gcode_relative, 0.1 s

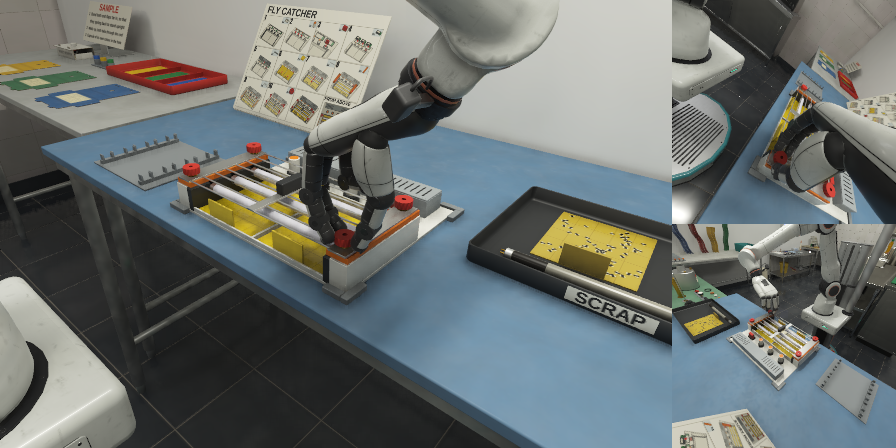R 460 -167 82, -1 0 -100, -1 100 0, 19, tips 21 47 176, 33 87 178, 9 87 178, -14 57 90, -30 56 81. Base. Camera 77 -470 380, 66 55 -50, 65 -76 1

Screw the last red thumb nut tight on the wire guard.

G91 G1 X0.0 Y0.0 Z0.0 A0.0 B0.0 C-4.0 S4.7
M100 (ring) 0.0 0.0 -1.2
